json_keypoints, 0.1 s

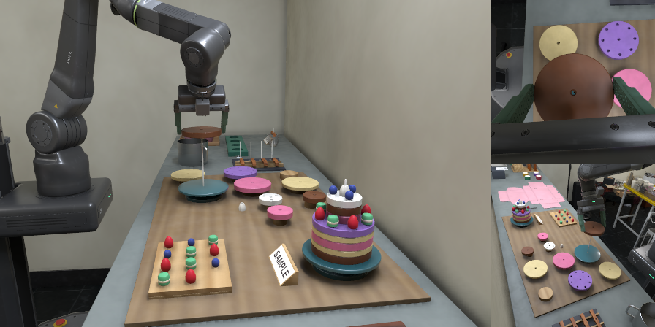R 462 -157 198, -1 53 -85, 100 1 0, 103. Base. Camera 423 -1140 357, 15 96 -25, 99 -16 0
{"arm": {"points": [463.4, -220.0, 299.6, 400.9, -157.5, 197.7, 524.0, -155.7, 197.7]}, "base": [0.0, 0.0, 0.000]}

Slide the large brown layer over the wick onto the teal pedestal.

{"arm": {"points": [463.1, -219.8, 293.0, 405.5, -157.2, 191.2, 518.8, -155.5, 191.2]}, "base": [0.0, 0.2, 0.000]}
